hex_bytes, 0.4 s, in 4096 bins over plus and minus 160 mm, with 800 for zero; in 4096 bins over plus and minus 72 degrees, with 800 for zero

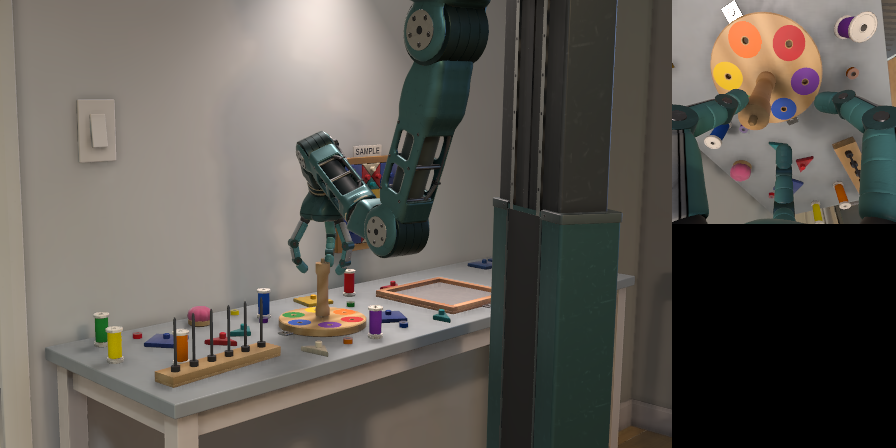R -22 347 1783, 0 100 1, -21 1 -98, 69, tips 0 -46 153, 36 21 152, -36 21 152. Base. Camera 481, 0 15 99, 100 -1 0

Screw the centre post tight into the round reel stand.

80E92480A8008008008F980082380080080080080280080E800800800
